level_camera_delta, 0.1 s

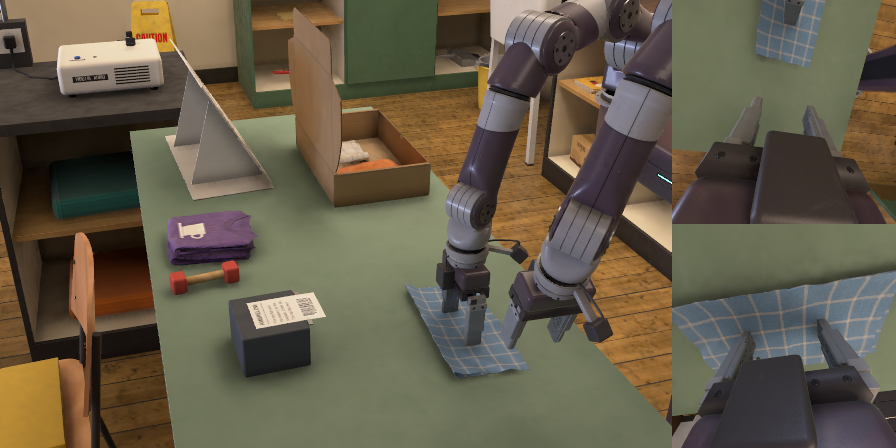R 207 801 1162, -1 100 0, -24 0 97, 91. L 270 672 943, -9 93 36, 97 1 23, 60. Base. Camera 815, 0 47 89, 100 1 0

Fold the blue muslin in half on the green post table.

R500504502501500500497 L499500500 B500500500
